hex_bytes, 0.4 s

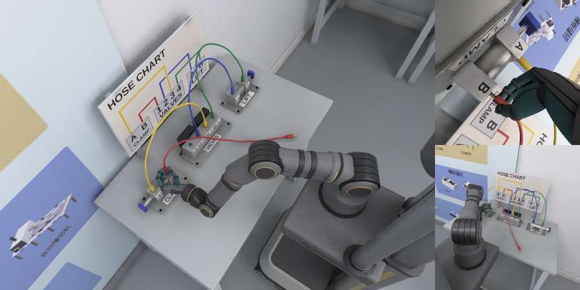R -258 1066 522, -35 2 94, -93 -6 -35, 8, tips 12 26 105, 19 47 105, 4 47 105. Base. Camera 1152, -6 86 50, 100 7 0

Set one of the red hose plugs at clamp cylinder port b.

84D80980980582F78AFFF800800800800800800800800800800800800
